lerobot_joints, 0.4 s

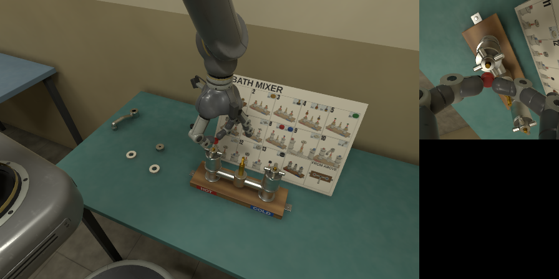R joints 33 31 16 119 -25 39 7, 495 -153 196, -2 1 -100, 91 -41 -2, 10, tips 0 -19 158, 30 108 170, 0 14 160, -30 99 175. Torso joints 907. Camera 72 -367 661, 62 34 -70, 49 -87 1
{"j1.pos": 33.2, "j2.pos": 30.9, "j3.pos": 15.9, "j4.pos": 118.7, "j5.pos": -24.7, "j6.pos": 38.5, "j7.pos": 7.0, "grip.pos": 6, "thumb_x.pos": 0.0, "thumb_y.pos": -19.3, "thumb_z.pos": 157.7, "index_x.pos": 30.3, "index_y.pos": 108.3, "index_z.pos": 170.1, "middle_x.pos": 0.0, "middle_y.pos": 13.6, "middle_z.pos": 159.9, "ring_x.pos": -30.3, "ring_y.pos": 98.5, "ring_z.pos": 175.1, "t1.pos": 907.3}

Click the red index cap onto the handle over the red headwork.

{"j1.pos": 31.9, "j2.pos": 32.3, "j3.pos": 14.9, "j4.pos": 119.2, "j5.pos": -24.9, "j6.pos": 35.7, "j7.pos": 9.2, "grip.pos": 0, "thumb_x.pos": 0.0, "thumb_y.pos": -10.3, "thumb_z.pos": 152.7, "index_x.pos": 30.3, "index_y.pos": 108.8, "index_z.pos": 169.7, "middle_x.pos": 0.0, "middle_y.pos": -0.4, "middle_z.pos": 151.9, "ring_x.pos": -30.3, "ring_y.pos": 97.1, "ring_z.pos": 175.2, "t1.pos": 907.2}
